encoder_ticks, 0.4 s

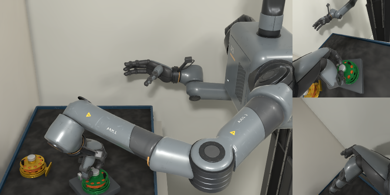R joints -47 6 -11 141 -34 0 113, 423 -245 166, 81 58 -6, 58 -79 21, 96, tips 17 -13 122, 29 106 123, 6 107 125, -18 107 121. L joints 55 56 -47 87 111 -85 -74, 565 179 65, 1 0 -100, 37 93 0, 7, tips 16 -31 107, 25 -63 109, 6 -44 68, -13 -40 60. Torso joints 740. Base. Camera 470 1053 783, -6 -87 -48, -100 6 0
1508,2111,1918,3650,1659,2044,3334,96,17,-13,122,29,106,123,6,107,125,-18,107,121,2676,2688,1514,3042,3315,1077,1201,7,16,-31,107,25,-63,109,6,-44,68,-13,-40,60,740,0,0,2048

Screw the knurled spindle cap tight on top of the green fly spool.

1508,2110,1915,3652,1657,2043,3333,96,17,-13,122,29,106,124,6,107,125,-18,107,121,2801,2568,1413,2877,3319,827,811,8,16,-29,107,25,-65,109,6,-44,69,-13,-40,61,740,0,0,2048
